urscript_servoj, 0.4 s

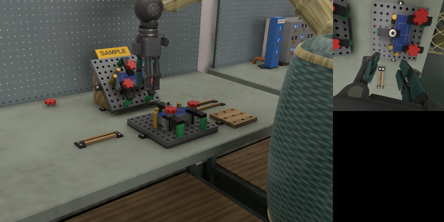R joints 131 10 66 102 -51 -70 -2, 604 165 173, -1 0 -100, -98 21 1, 53. Torso joints 487. Base. Camera -258 804 489, 71 -60 -36, -63 -77 3
servoj([2.2899, 0.1694, 1.1499, 1.7817, -0.8821, -1.2241, -0.0319])
rq_move(135)
set_torso([0.487])
set_base([0.000, 0.000, 0.0000])

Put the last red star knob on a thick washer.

servoj([2.1851, 0.1035, 1.1706, 1.5658, -0.9291, -1.2978, -0.3243])
set_base([0.000, 0.000, -0.0001])
